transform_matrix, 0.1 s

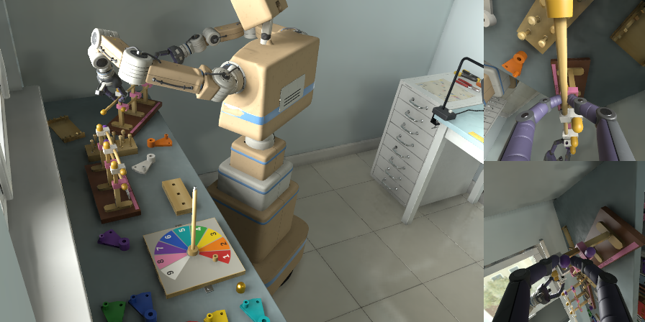R 563 57 183, 38 84 -38, -47 -17 -86, 14, tips 0 -15 146, 0 16 146. L 454 376 186, 14 -39 -91, 94 33 0, 5, tips 0 11 145, 0 -10 146. Base. Camera -777 1424 1051, 42 -70 -58, -82 -57 9
right matrix: 0.794 -0.475 0.380 0.563 -0.508 -0.172 0.844 0.057 -0.336 -0.863 -0.377 0.183; gripper: 0.014; thumb: 0.000 -0.015 0.146; index: 0.000 0.016 0.146
left matrix: -0.303 0.943 0.136 0.454 0.859 0.332 -0.390 0.376 -0.413 -0.001 -0.911 0.186; gripper: 0.005; thumb: 0.000 0.011 0.145; index: 0.000 -0.010 0.146
base: 0.000 0.000 0.000

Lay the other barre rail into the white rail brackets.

right matrix: 0.794 -0.475 0.380 0.563 -0.507 -0.171 0.845 0.057 -0.336 -0.863 -0.377 0.183; gripper: 0.001; thumb: 0.000 -0.008 0.144; index: 0.000 0.006 0.143
left matrix: -0.302 0.944 0.137 0.460 0.859 0.331 -0.391 0.360 -0.414 -0.001 -0.910 0.187; gripper: 0.000; thumb: 0.000 0.002 0.141; index: 0.000 0.002 0.141
